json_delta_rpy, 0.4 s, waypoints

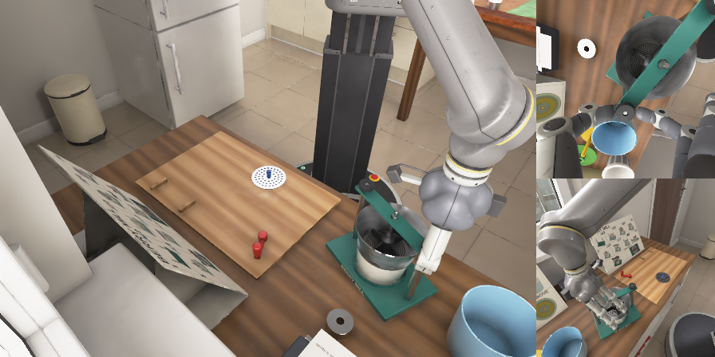R 735 159 920, 0 0 -100, -95 30 0, 32, tips 0 -29 158, 30 125 157, 0 26 160, -30 124 157. Base. Camera 1193 -23 1461, -72 -16 -68, -22 98 -1

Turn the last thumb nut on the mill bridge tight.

{"arm": {"position": {"x": -0.4, "y": 1.4, "z": -1.0}, "rotation": {"roll": 0.0, "pitch": 0.0, "yaw": -5.3}, "grip": 0.15, "thumb": {"thumb_x": 0.0, "thumb_y": 3.9, "thumb_z": 0.0}, "index": {"index_x": 0.0, "index_y": -3.0, "index_z": 2.0}, "middle": {"middle_x": 0.0, "middle_y": -7.6, "middle_z": -1.8}, "ring": {"ring_x": 0.0, "ring_y": -2.0, "ring_z": 2.0}}, "base": {"forward": 0.5, "left": 0.0, "turn_left": 0.0}}
